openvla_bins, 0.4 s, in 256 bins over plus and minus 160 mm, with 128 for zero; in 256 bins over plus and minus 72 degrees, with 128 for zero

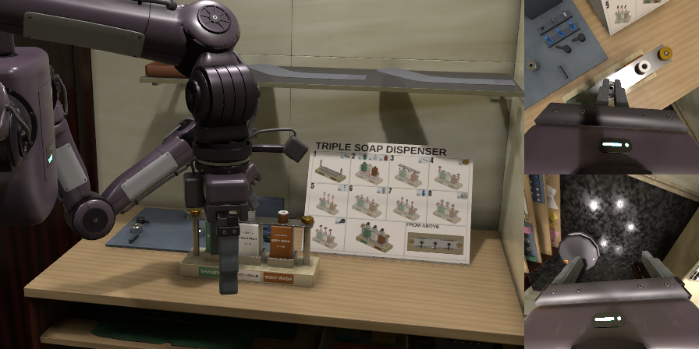R -48 108 902, -1 96 28, 16 28 -95, 110. L -26 67 1734, 35 75 56, 68 21 -71, 8. Base. Camera 721, 1 -96 -28

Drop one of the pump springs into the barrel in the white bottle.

128 128 128 128 128 128 255 127 128 129 128 128 128 56 128 128 128
